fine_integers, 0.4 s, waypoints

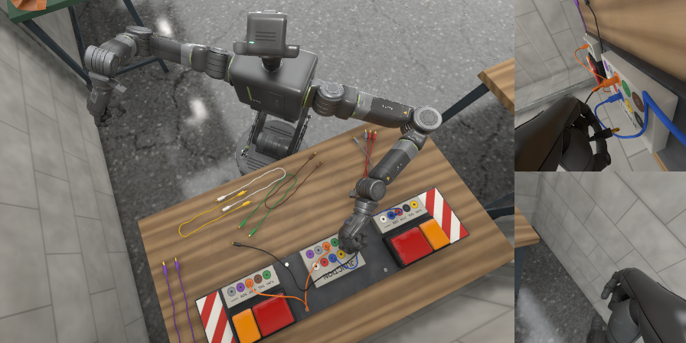R 421 -468 1041, 0 1 -100, 92 -39 0, 15, tips 17 26 106, 17 68 108, 6 43 74, -10 40 67, -22 39 60. L 517 496 938, 69 62 -36, -67 74 0, 2, tips 18 -34 106, 18 -57 108, 7 -45 62, -10 -44 55, -23 -42 51. Base. Camera 620 211 1781, -27 -15 -95, -39 92 -4
42055,-46846,104124,-26140,-17350,-46,1486,1742,2591,10600,1728,6826,10786,645,4328,7434,-1007,4002,6658,-2156,3915,5962,51737,49637,93822,-7011,18395,4861,172,1776,-3421,10601,1846,-5655,10798,669,-4533,6171,-1044,-4357,5527,-2260,-4242,5069,0,0,0

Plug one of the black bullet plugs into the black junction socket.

42176,-46900,104125,-26143,-17356,-61,1457,1737,2572,10600,1728,6803,10714,643,4320,7374,-1012,4006,6673,-2082,3911,5892,51689,50107,92778,-7051,18400,4845,0,1933,-4701,9968,2151,-4356,9978,669,-4528,6230,-1031,-4350,5518,-2221,-4238,5097,-10,0,2
